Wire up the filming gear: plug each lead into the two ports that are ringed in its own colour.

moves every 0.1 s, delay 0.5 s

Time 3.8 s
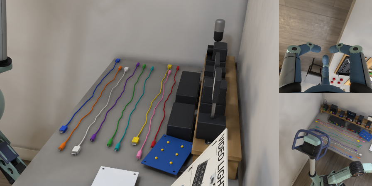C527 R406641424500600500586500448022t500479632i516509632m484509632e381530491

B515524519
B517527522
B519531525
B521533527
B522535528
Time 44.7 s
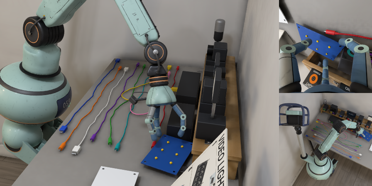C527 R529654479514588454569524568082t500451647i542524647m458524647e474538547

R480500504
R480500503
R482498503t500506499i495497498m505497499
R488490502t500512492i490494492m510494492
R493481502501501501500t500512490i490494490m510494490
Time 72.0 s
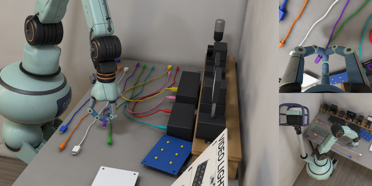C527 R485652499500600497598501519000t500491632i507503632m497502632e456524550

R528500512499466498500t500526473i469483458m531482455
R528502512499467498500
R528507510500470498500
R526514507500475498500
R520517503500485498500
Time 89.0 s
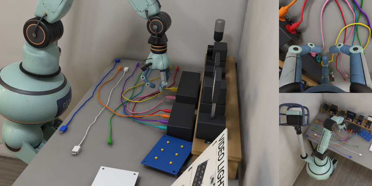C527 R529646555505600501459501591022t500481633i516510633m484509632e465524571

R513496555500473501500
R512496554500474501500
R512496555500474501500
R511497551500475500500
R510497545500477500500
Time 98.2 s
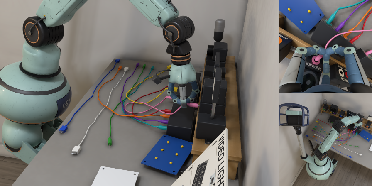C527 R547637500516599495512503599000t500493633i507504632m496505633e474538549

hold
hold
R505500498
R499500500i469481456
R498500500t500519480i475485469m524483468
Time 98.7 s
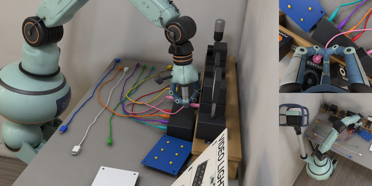C527 R548637500516599495512503599000t500494633i507505632m496505633e475539548

R498500500t500503493i492495490m505494490
R496499501t500489499i508504499m489503499
R494499501t500488500i510506500m486505500
R495499501t500488502i512507503m485506502
Rt500495501i506504502m493504502
Rt500499500i502501501m498501501
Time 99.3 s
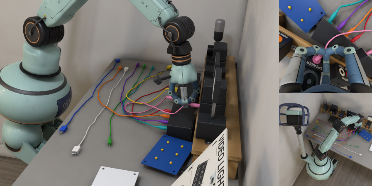C527 R547637500517598495512503599000t500492633i507504632m496505632e474537549

Rt500502500m501500500
R499499500
R496492501t500501500
R494484503
R490481509500498500500
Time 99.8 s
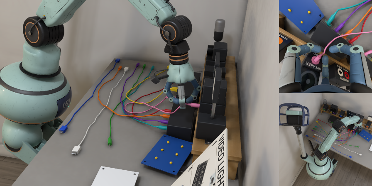C527 R545637500517598495512503599024t500480632i517510633m482510633e473536550

R487483518500494501500
R487490535500489502500
R489497548500484502500
R491502556501481502500
R492505558501481503500
R493507558500481503500
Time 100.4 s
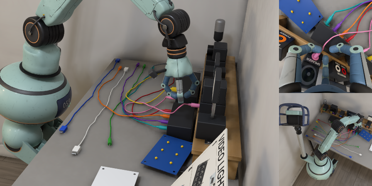C527 R541629504517598495508504600023t500481633i517510633m483510633e468530554

R493507559500480503500
R492506559501480502500
R492506558501481502500
R492507558500481503500
R493507559499480503500
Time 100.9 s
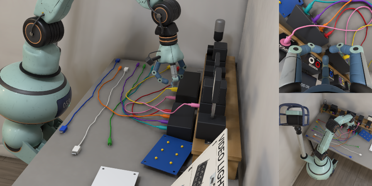C527 R537630531514599499478504598023t500481633i517510633m483510633e462523566

R493506559500480502500
R493506559500481502500
R492507559499481502500
R492507559499481502500
R492507559500481502500
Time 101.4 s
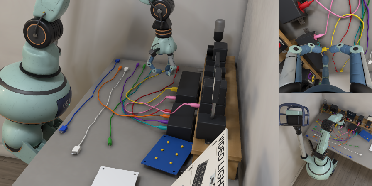C527 R533634562509600503444503583023t500481633i517510633m483510633e459520575

R493506558500481502500
R493506559499480502500
R492507559499481501500
R493506555499482501500
R493505548499484501500
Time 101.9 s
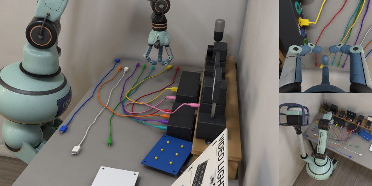C527 R529637594504600502418502558023t500481633i517510633m483510633e461520584

R495504535500489501500
R497503523500493500500
R499501510500496500500
hold
hold
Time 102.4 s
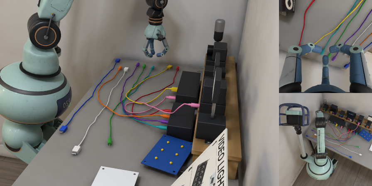C527 R525641627500600500403500523023t500481633i517510633m483510633e466524595

hold
R500509499
R499519499
R499531498
R498539497501500500500
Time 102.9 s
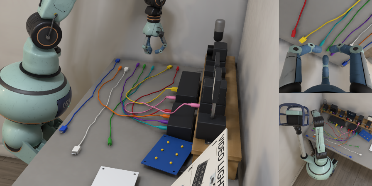C527 R525642633500600499401500516023t500481633i517510633m483510633e467525598

R499539498
R499532498t500505500i496497500m504497500
R499522499
R500513500i495498500m504497500
Rt500504500i495498500m505498500
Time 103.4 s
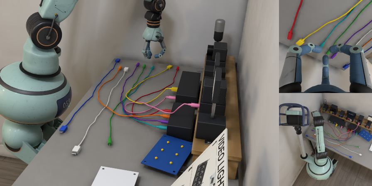C527 R524651633500600500401500516023t500481633i517510633m483510633e472530600

R500501500t500504500i495498500m505498500
Rt500504500i496497500m505498500
Rt500505500i495497500m504497500
Rt500505500m504497500
Rt500506499i495497499m505496499
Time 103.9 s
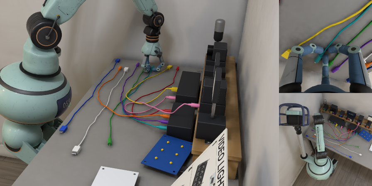C527 R524664632500600500401500516013t500486633i513507633m487507633e477535603

Rt500502498i498498498m502498498
Rt500514490i483490485m516490485
Rt500523478i472483467m527483467
Rt500529470i467481453m530481455
Rt500525476i470483461m528482464
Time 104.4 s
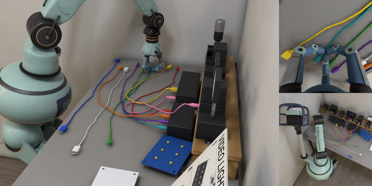C527 R524664632500600501401500516004t500490634i509505634m492506634e477535603

Rt500520482i472486469m523483471
Rt500518485i475487475m519485477
Rt500515489i478489481m516487482
Rt500513490i480491483m514488484
hold
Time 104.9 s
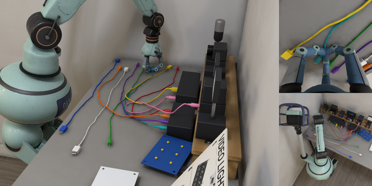C527 R524664632500600500401500516000t500494631i507502632m498505631e477535603

R500498500
R500490500
R500481497500502500500
R501474487500508500500
R501472475501515500500
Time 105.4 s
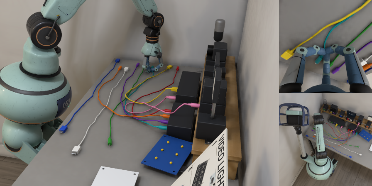C527 R524664632500600500401500516000t500494632i507502632m498505631e477535603

R502480463501523499500
R502490455501529499500
R503496452501531499500
R503498452501531499500t500515488i478490480m516487482
R502499451501532499500
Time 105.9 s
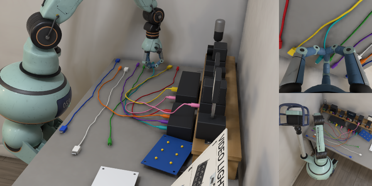C527 R524654627501600501404500528000t500494632i507502632m498505631e471529597

R502499452501531499500t500516487i477489478m517486480
R503499452500531499500t500519484i474487473m520484475
R503499451500531498500t500521481i471486468m523483470
R503500452500531498500t500519484i474487473m520484475
R503501453499530499500t500521481i471486468m523483470
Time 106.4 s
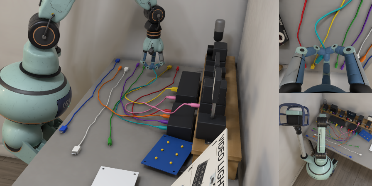C527 R525651604503600503430500571000t500494632i507502632m498505631e467524586

R506508458499527499500t500524477i469485462m525482464
R508514465499522499500t500526474i467484457m526481459
R509517477499514499500
R507516489499506499500t500524477i469485462m525482464
R504510497t500521480i471486468m523483469
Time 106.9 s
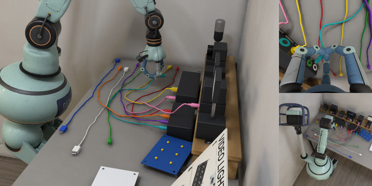C527 R526651578507600501481500598000t500494632i508502633m498505632e465523577

Rt500518484i474487474m520484475
R500500500500500500500t500515488i477490480m516487481
R500500500t500514489i479491482m514488483
hold
Rt500515488
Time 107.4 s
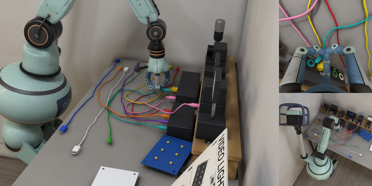C527 R529658565508600498510501600000t500494632i508502633m498505632e471528573

hold
R503500499500503500500
R507501498500509499500
R509501497500511499500
R510500497500509500500
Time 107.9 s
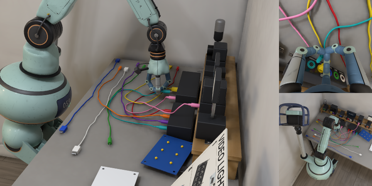C527 R530658565508600498510501600000t500493633i509502633m499505632e472528573

R508500498500505500500
R503500499500502500500
hold
R500500500
hold
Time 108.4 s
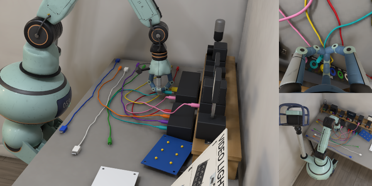C527 R533658564509600497521501598000t500493633i509502633m499505632e473529573

hold
R501500500
R502500500
R503500500
R503500499
R503500499i478490481
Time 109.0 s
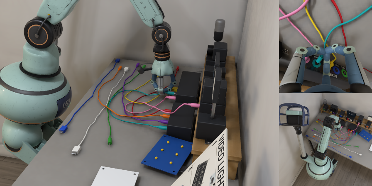C527 R534659563509600497524501597000t500493633i509502633m499505632e474530573

R505500499t500518485i475488476m517486479
R508499499t500520481i472487471m520484474
R511498498t500523478i470486466m522483469
R514499497t500524476i468485461m524481465
R517499497t500526473i466484456m525480460
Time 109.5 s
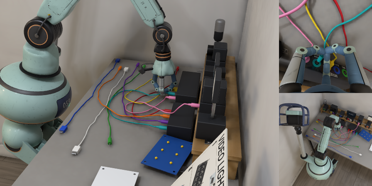C527 R535659563508600497524501597000t500493633i509502633m499505632e475530573

R519499497t500527472i466483454m526479457
R520500497
R520500497
hold
hold
